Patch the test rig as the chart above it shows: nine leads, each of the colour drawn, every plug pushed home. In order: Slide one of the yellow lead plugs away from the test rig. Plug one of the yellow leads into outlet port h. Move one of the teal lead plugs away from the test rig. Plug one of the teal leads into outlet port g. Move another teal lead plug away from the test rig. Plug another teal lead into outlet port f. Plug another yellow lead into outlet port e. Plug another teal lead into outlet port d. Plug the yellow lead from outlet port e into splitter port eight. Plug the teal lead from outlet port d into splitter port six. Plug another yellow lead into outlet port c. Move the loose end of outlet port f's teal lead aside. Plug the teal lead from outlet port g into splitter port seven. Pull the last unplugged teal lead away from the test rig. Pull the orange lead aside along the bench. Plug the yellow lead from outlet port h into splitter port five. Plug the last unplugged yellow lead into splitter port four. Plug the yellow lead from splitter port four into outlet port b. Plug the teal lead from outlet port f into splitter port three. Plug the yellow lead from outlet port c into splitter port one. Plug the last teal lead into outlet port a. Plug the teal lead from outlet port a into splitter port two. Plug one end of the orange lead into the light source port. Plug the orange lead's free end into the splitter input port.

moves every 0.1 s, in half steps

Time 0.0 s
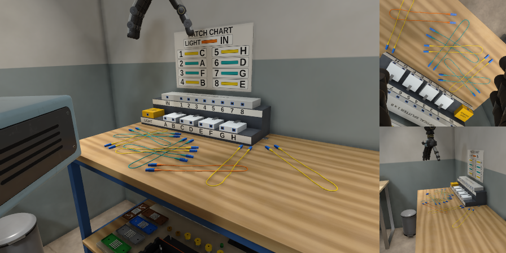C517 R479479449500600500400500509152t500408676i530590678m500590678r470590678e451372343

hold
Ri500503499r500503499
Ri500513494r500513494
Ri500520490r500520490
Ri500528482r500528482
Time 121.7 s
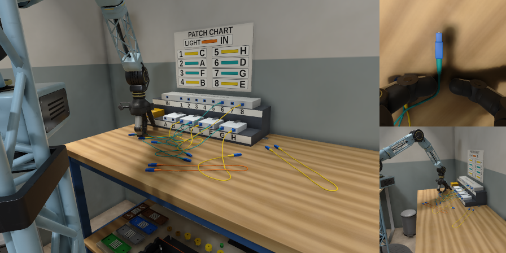C517 R442587518500600501507499600015t500480658i530625657m500519660r470623658e429427448

R501474502502500499500t500499500r500514484
R500454494502492499500r500515484
R504442483502468500500r500513486
R512450470502444500500r500510489
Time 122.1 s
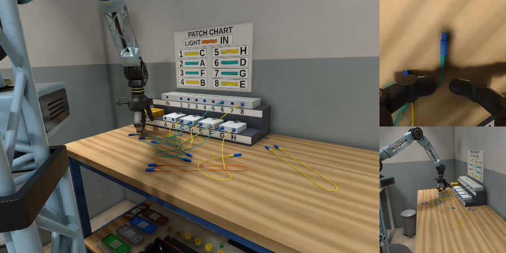C517 R442580517500600502497498600016t500479658i530625657m500519660r470634647e430421445

R519468464500422500500r500497503
R522484462500410500500r500492509
R526494463498404501500r500492508
R528496464498404501500r500494506
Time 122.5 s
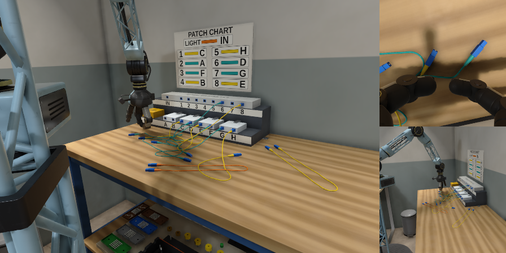C517 R446576509499600502440498580016t500479658i530625657m500519660r470628653e443415438

R526496463500406500500
R524494463500406500500
R524494463500404500500r500499501
R525496465500404500500
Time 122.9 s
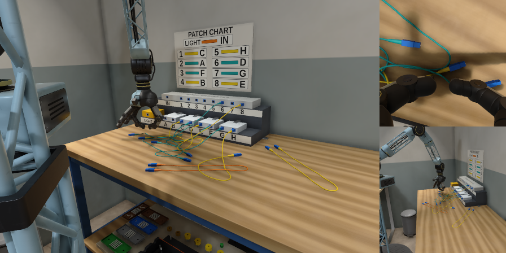C517 R451575502499600501403499523016t500479658i530625657m500519660r470625656e456414431

R526496463500406500500
R526496463500406500500
R526496463500404500500
R525496465500406498500
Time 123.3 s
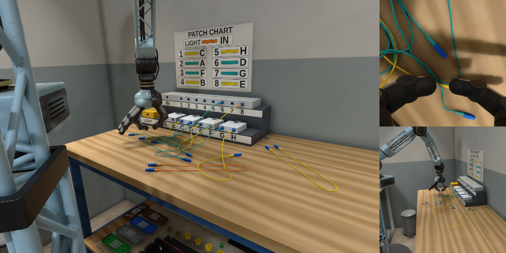C517 R457574494499600500410499456016t500479658i530625657m500519660r470625657e469414424

R523496466500412498500
R520496470500422500500
R516498475500442500500
R512498484502462500500
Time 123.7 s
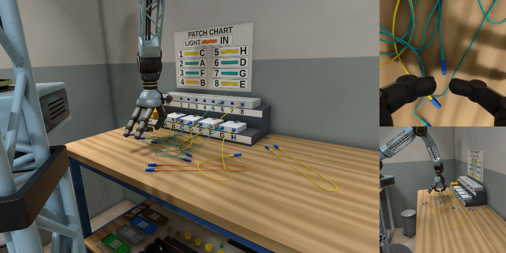C517 R461573488500600500447500415016t500479658i530625657m500519660r470625657e478415417

R504498493500482500500
R500500498500494500500
hold
hold
